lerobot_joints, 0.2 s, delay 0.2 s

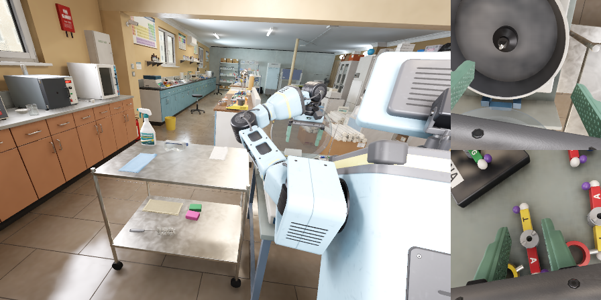R joints 106 69 -97 119 -147 53 71, 556 -334 50, 67 1 -74, 2 -100 0, 36. L joints 136 38 -72 96 -74 115 -116, 490 202 349, 0 0 -100, 0 100 0, 110. Torso joints 349. Base. Camera -337 353 618, 89 20 -40, 25 -97 6
{"right_j1.pos": 105.8, "right_j2.pos": 68.7, "right_j3.pos": -97.4, "right_j4.pos": 118.7, "right_j5.pos": -146.8, "right_j6.pos": 52.8, "right_j7.pos": 71.2, "right_grip.pos": 33, "left_j1.pos": 135.8, "left_j2.pos": 38.2, "left_j3.pos": -72.1, "left_j4.pos": 96.4, "left_j5.pos": -74.1, "left_j6.pos": 114.9, "left_j7.pos": -116.4, "left_grip.pos": 100, "t1.pos": 349.0, "forward.pos": 0.0, "left.pos": 0.0, "turn_left.pos": 0.0}

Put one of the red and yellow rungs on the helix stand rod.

{"right_j1.pos": 102.2, "right_j2.pos": 67.2, "right_j3.pos": -97.3, "right_j4.pos": 116.1, "right_j5.pos": -150.5, "right_j6.pos": 50.7, "right_j7.pos": 73.1, "right_grip.pos": 33, "left_j1.pos": 135.8, "left_j2.pos": 38.2, "left_j3.pos": -72.1, "left_j4.pos": 96.4, "left_j5.pos": -74.1, "left_j6.pos": 114.9, "left_j7.pos": -116.4, "left_grip.pos": 100, "t1.pos": 348.7, "forward.pos": 0.0, "left.pos": 0.0, "turn_left.pos": 0.0}
